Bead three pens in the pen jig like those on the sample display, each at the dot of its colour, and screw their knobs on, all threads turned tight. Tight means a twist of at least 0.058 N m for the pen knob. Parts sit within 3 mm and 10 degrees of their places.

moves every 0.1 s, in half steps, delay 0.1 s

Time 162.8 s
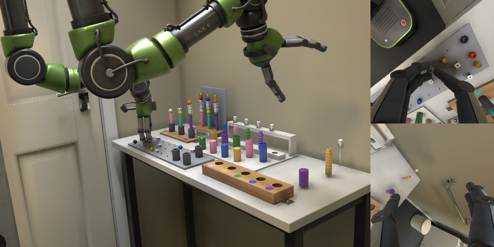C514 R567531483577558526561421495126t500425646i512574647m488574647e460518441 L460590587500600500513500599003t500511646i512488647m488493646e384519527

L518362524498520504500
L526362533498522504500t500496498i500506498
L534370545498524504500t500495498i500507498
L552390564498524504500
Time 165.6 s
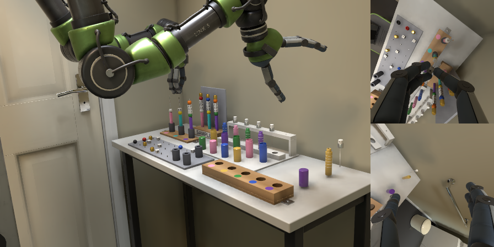C514 R567531483577558526561421495126t500425646i512574647m488574647e460519441 L489558624493600498547505588003t500510645i512488648m488493647e418508555

L502506503
L503514508501500502500
L504522509
L503522508502498503500
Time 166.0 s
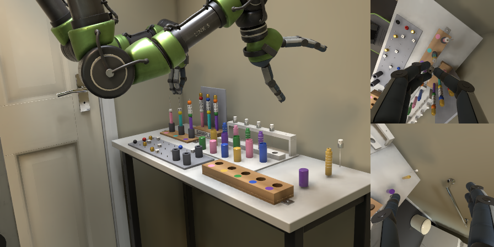C514 R567531483577558526561421495126t500425646i512574647m488574647e460519441 L490559624492600498547505588003t500510645i512488648m488493647e419508555

L502526503
L500528500
L499538498
L497546499
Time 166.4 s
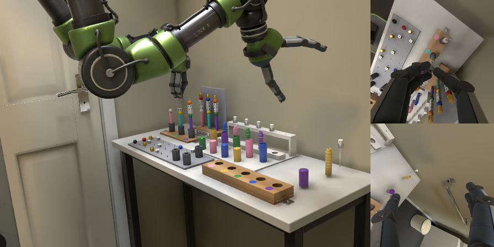C514 R567531483577558526561421495126t500425646i512574647m488574647e460519441 L490563625491600499546505589003t500510645i512488648m488493647e420507556

L497546499
L497538499
L499524498
L499514498
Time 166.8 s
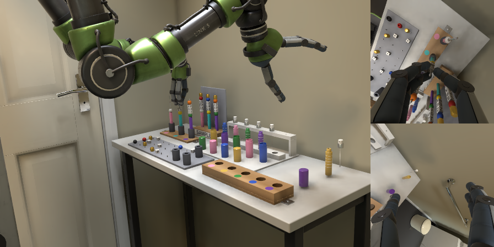C514 R567531483577558526561421495126t500425646i512574647m488574647e460519441 L490570625491600499546505589003t500510645i512488648m488493647e420507556

hold
hold
hold
Lt500497499i500506498m500501499
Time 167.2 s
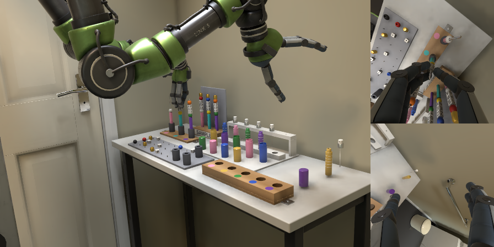C514 R567531483577558526561421495126t500425646i512574647m488574647e460519441 L490572625491600499546505589003t500510645i512488648m488493647e420507556

Lt500499500i500502500
Lt500501500i500499500m500499500
Lt500502500i500498500m500497501
Lt500503499i500497499m500496500
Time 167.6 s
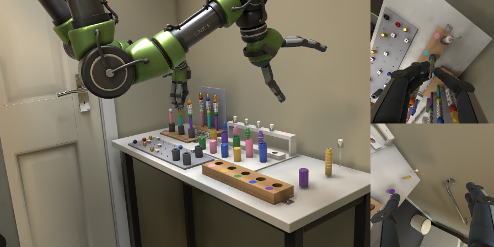C514 R567531483577558526561421495126t500425646i512574647m488574647e460519441 L490572625491600499546505589005t500511646i512487648m488493647e420507556

Lt500504499i500496499m500495500
Lt500505500i500496499m500493500
Li500498499
Lm500496500
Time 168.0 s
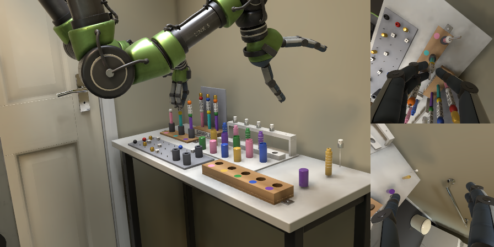C514 R567531483577558526561421495126t500425646i512574647m488574647e460519441 L490572625491600499546505589015t500516645i512483647m488486647e420507556

Li500501500
L497494499
L497480499
L498458497
L497432488
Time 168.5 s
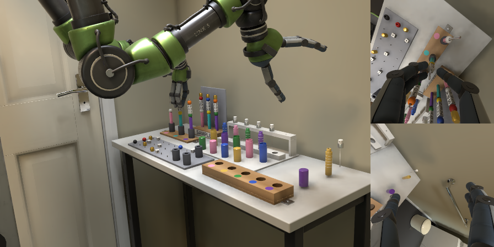C514 R567531483577558526561421495126t500425646i512574647m488574647e460519441 L490571625491600499546505589016t500517646i512484647m488484647e420507556

L495416470
L492428436501496497500
L487454401501494497500
L484482377499492496500
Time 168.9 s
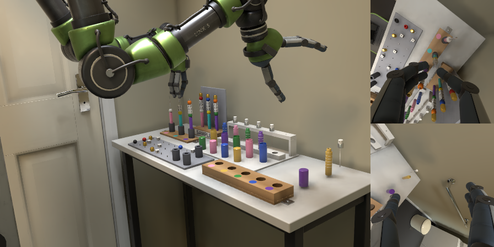C514 R567531483577558526561421495126t500425646i512574647m488574647e460519441 L490559620492600499545504589016t500517646i512484647m488484647e416510551

L481500366499492496500
L481518369499492496500
L481536373499490496500
L484560384499490496500
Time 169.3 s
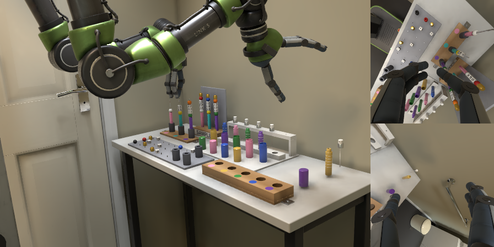C514 R567531483577558526561421495126t500425646i512574647m488574647e460519441 L487559601494600499542503591016t500517646i512484647m488484647e409514542

L485578393499490496500
L487592403501490494500
L488600412501490494500
L488602419501492494500
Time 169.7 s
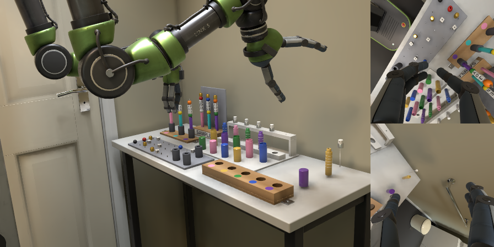C514 R567531483577558526561421495126t500425646i512574647m488574647e460519441 L485572581497600500536501593016t500517646i512484647m488484647e399518533

L489598428499494496500
L490580442
L494558458499496498500
L495534474
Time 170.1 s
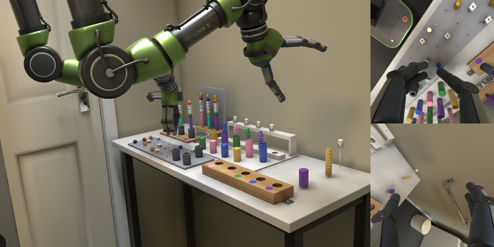C514 R567531483577558526561421495126t500425646i512574647m488574647e460518441 L484587570499600500533500595016t500517646i512484647m488484647e396519530

L496518486
hold
hold
hold
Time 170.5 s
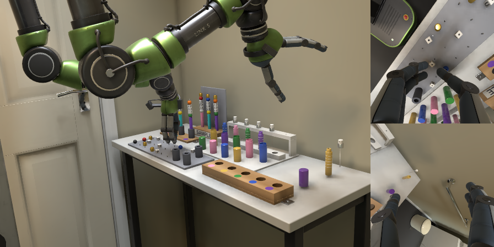C514 R567531483577558526561421495126t500425646i512574647m488574647e460518441 L483590567499600500531500595016t500517646i512484647m488484647e396519530

L498512501t500499500i500501500m500501500
L499524503502498499500t500496499i500503499m500503499
L499536503t500499500i500501500m500501500
L499540503t500499500i500501500m500501500
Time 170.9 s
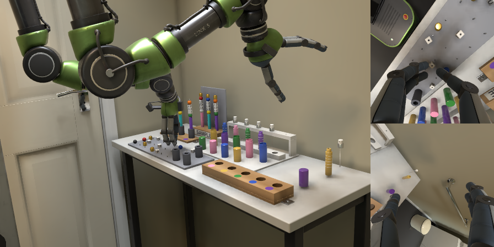C514 R567531483577558526561421495126t500425646i512574647m488574647e460519441 L483594568500600500531500595012t500515645i512486646m488486646e396518530

L501536502
L500530500
hold
hold
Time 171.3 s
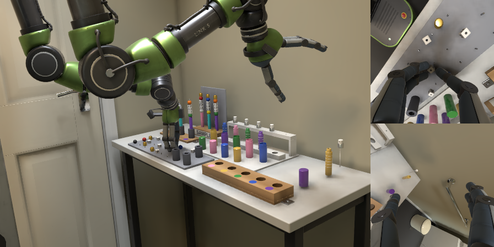C514 R567531483577558526561421495126t500425646i512574647m488574647e460519441 L484599568500600500531500595013t500515645i512486647m488486647e398518530

hold
L497500499
hold
hold
hold
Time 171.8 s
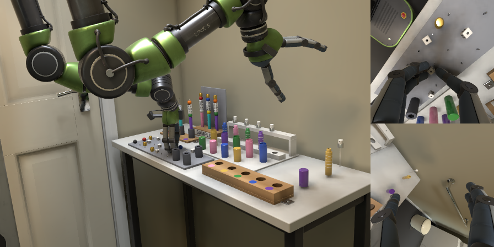C514 R567531483577558526561421495126t500425646i512574647m488574647e460519441 L484600568500600500531500595013t500515645i512486647m488486647e398518530

hold
L498500501
hold
hold
Lt500501500
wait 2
Lt500496500i500505500m500505500
hold
Lt500496500i500505500
Lt500495500i500505500m500506500
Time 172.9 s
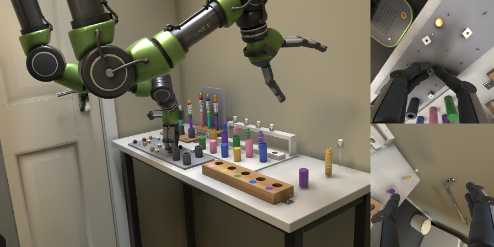C514 R567531483577558526561421495126t500425646i512574647m488574647e460518441 L484599568500600500531500595007t500512645i512489647m488488647e398518530

Lt500501500i500501500m500506500
Lt500499499i500502499m500502499
Lt500496498i500504498m500504498
Lt500494498
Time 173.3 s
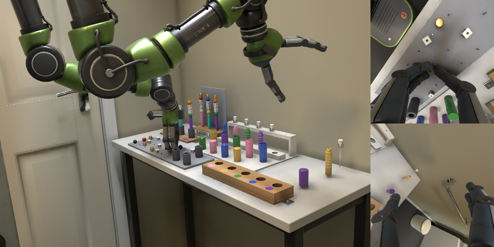C514 R567531483577558526561421495126t500425646i512574647m488574647e460518441 L484599568500600500531500595006t500512645i512490647m488488647e398518531

Lm500504498
Lm500505498
L498498501
hold
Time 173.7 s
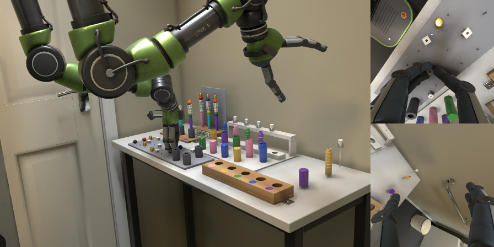C514 R567531483577558526561421495126t500425646i512574647m488574647e460519441 L484599568500600500531500595004t500511645i512491647m488489647e398518531

L497494499
L497492499
L497492499
hold
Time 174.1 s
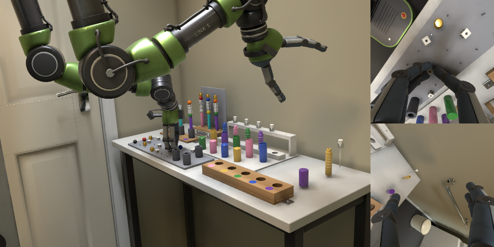C514 R567531483577558526561421495126t500425646i512574647m488574647e460519441 L484599568500600500531500595004t500511645i512491647m488489647e398518530

hold
hold
L499476503
L499450506500498500500
L501414516498494501500
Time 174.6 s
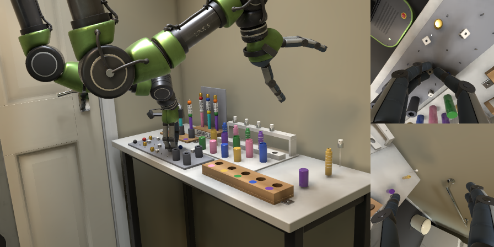C514 R567531483577558526561421495126t500425646i512574647m488574647e460519441 L484597568500600500531500595004t500511645i512491647m488489647e397518530

L501388528498492501500
L504370538497488502500
L502364547497486502500
L505368562497484502500
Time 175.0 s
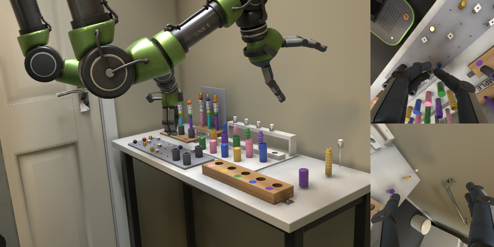C514 R567531483577558526561421495126t500425646i512574647m488574647e460519441 L484582572499600500527500596004t500511645i512491647m488489647e397518531

L504380579498482504500
L508406603498482504500
L509432623498482504500
L512462638498482504500
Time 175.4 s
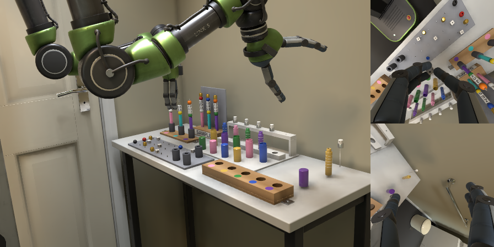C514 R567531483577558526561421495126t500425646i512574647m488574647e460519441 L485561586498600498516503599004t500511645i512491647m488489647e406516537

L512482645498484504500
L512494645498484504500
L512496638499486503500
L509498612
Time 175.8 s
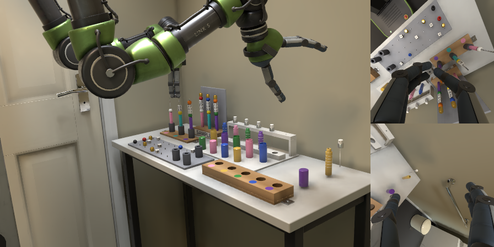C514 R567531483577558526561421495126t500425646i512574647m488574647e460519441 L488558610496600495507505600004t500511645i512491647m488489647e418510550

L505498580500494500500
L500498548
L499498524
L498496511502498499500
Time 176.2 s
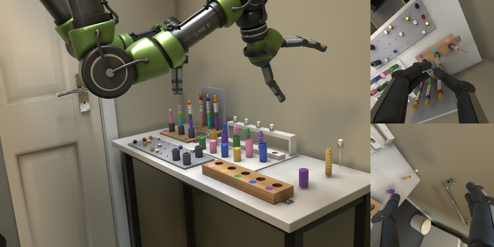C514 R567531483577558526561421495126t500425646i512574647m488574647e460519441 L489558623496600494503506600004t500511645i512491647m488489647e422506556

L498498504
hold
hold
hold
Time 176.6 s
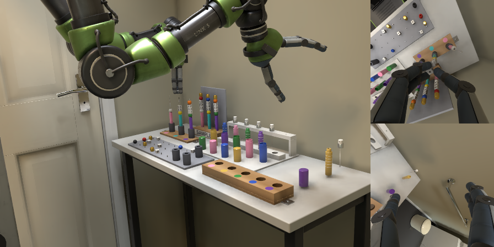C514 R567531483577558526561421495126t500425646i512574647m488574647e460519441 L489558624496600495502505600004t500511645i512491647m488489647e422506557

L501508504
L501516509502498499500
L500522512
L498526508
L499532506501498497500
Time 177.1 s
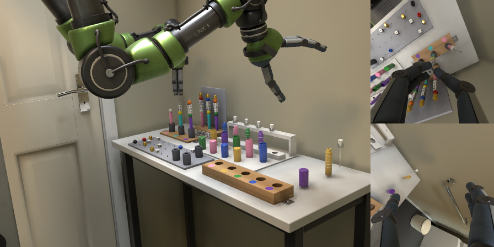C514 R567531483577558526561421495126t500425646i512574647m488574647e460519441 L489560625496600495502505600004t500511645i512491647m488489647e423505557

L498538501
L497540499
L496534498
L497524499
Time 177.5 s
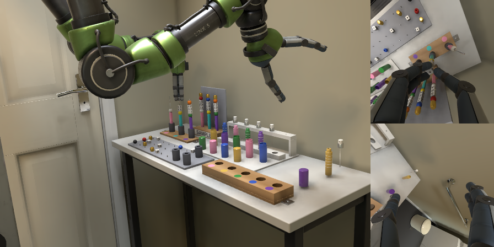C514 R567531483577558526561421495126t500425646i512574647m488574647e460519441 L489566626497600495501505600004t500511645i512491647m488489647e423505557

L497514499
hold
hold
hold
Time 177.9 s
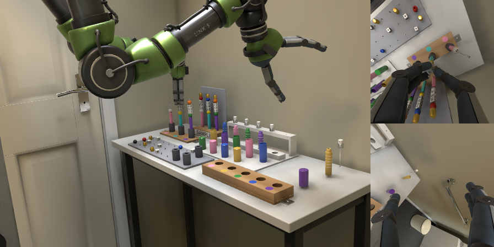C514 R567531483577558526561421495126t500425646i512574647m488574647e460519441 L489569626497600495501505600004t500511645i512491647m488489647e423505558

Lt500497499i500503499m500503499
Lt500499500i500501500m500501500
Lt500501500i500499500m500499500
Lt500502500i500498500m500498500
Lt500503500i500496500m500496500
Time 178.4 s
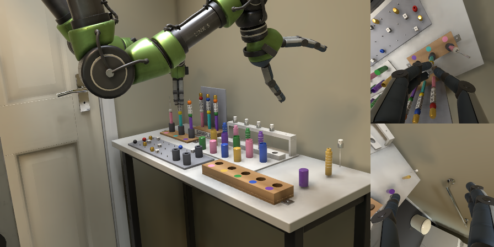C514 R567531483577558526561421495126t500425646i512574647m488574647e460519441 L489569626497600495501505600006t500512646i512490647m488488647e423505558

Lt500504500i500496500m500496500
Li500495500
hold
hold
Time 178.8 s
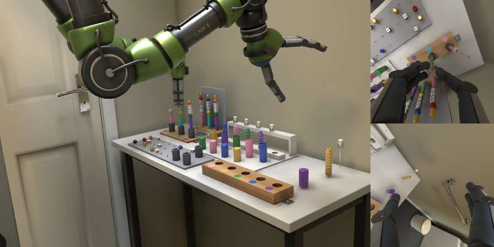C514 R567531483577558526561421495126t500425646i512574647m488574647e460519441 L489569626497600495501505600014t500516646i512485647m488484647e423505558

Lt500501500
L499494498
L499478498
L498456494
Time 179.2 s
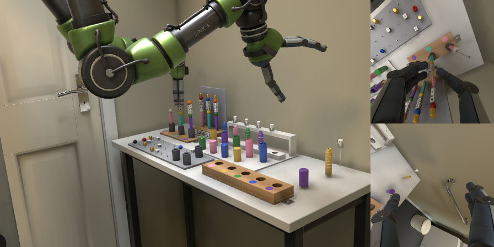C514 R567531483577558526561421495126t500425646i512574647m488574647e460519441 L489569626497600495501505600016t500517646i512484647m488484647e423505557

L499428477
L497414452502500499500
L498426417
L497458390503502501500
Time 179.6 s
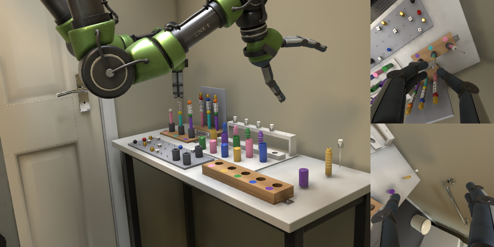C514 R567531483577558526561421495126t500425646i512574647m488574647e460519441 L489558622498600496501504600016t500517646i512484647m488484647e420508554

L496508378503502501500
L497550382504502499500
L496582392503500498500
L497596401503500498500
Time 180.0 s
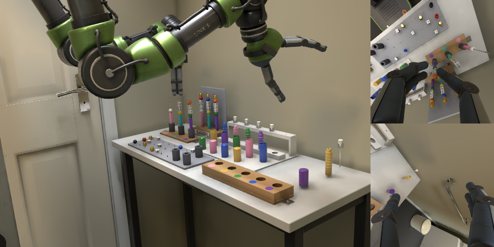C514 R567531483577558526561421495126t500425646i512574647m488574647e460519441 L489559603498600499502501600016t500517646i512484647m488484647e414513543

L497604404503500498500
L496606407
L497606408503500498500
L497600416
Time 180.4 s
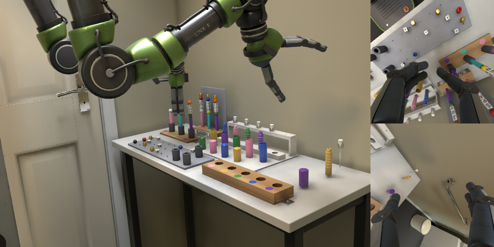C514 R567531483577558526561421495126t500425646i512574647m488574647e460519441 L489576588499600501502499600016t500517646i512484647m488484647e409515537

L498580432
L496558450
L497534471501500497500
L496518483
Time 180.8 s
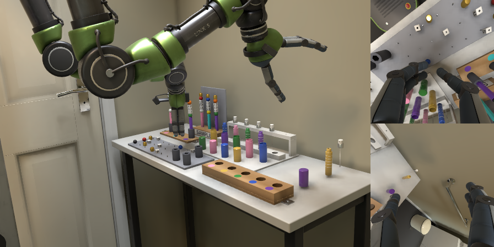C514 R567531483577558526561421495126t500425646i512574647m488574647e460519441 L489589577499600502502498600016t500517646i512484647m488484647e408516534

hold
hold
L499500498
hold
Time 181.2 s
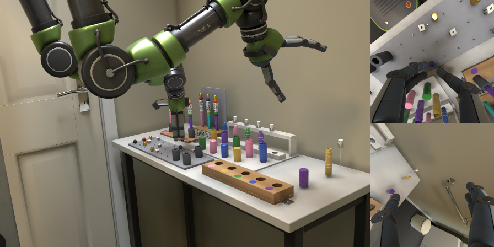C514 R567531483577558526561421495126t500425646i512574647m488574647e460519441 L489591575500600502502498600016t500517646i512484647m488484647e407516533

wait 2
L498510501
L499522503
L499534506
L501540504
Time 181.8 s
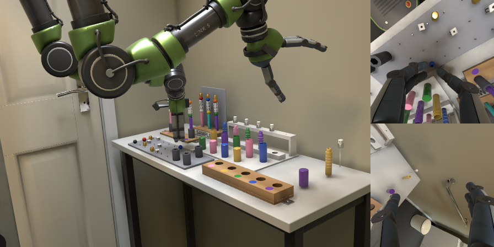C514 R567531483577558526561421495126t500425646i512574647m488574647e460519441 L489593576500600502502498600016t500517646i512484647m488484647e408516534

L499536503
L497528499
L497516499
hold
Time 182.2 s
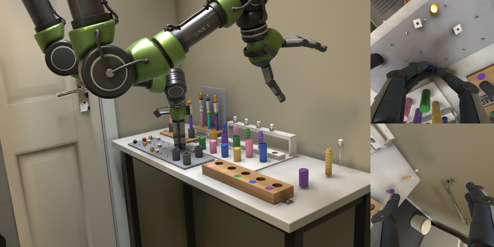C514 R567531483577558526561421495126t500425646i512574647m488574647e460519441 L489599576500600502502498600016t500517646i512484647m488484647e410515534

hold
hold
Lt500496500i500505500m500505500
Lt500495500i500506500m500506500
Lt500495500
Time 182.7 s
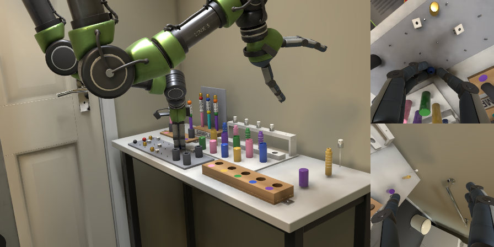C514 R567531483577558526561421495126t500425646i512574647m488574647e460519441 L489599576500600502502498600015t500517646i512484647m488484647e410515535

Lt500495500i500506500m500506500
Lt500495500i500506500m500506500
Lt500500499i500501499m500507499
Lt500497498i500503498m500504498
